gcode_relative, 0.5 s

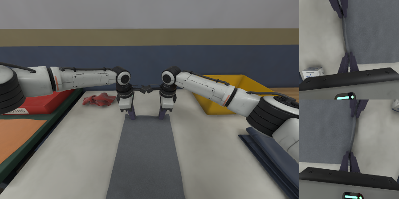R 600 -63 23, 16 8 -98, 99 0 16, 6. L 600 89 21, 16 -8 -98, -99 0 -16, 7. Base. Head 0 35. Camera 158 0 450, 81 0 -58, 0 -100 0

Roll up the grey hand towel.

T1 G91 G1 X-3.9 Y0.0 Z6.2 A0.1 B-10.3 C0.3 S7.4
T2 G91 G1 X-4.4 Y0.1 Z7.0 A-0.3 B-10.1 C0.1 S7.6
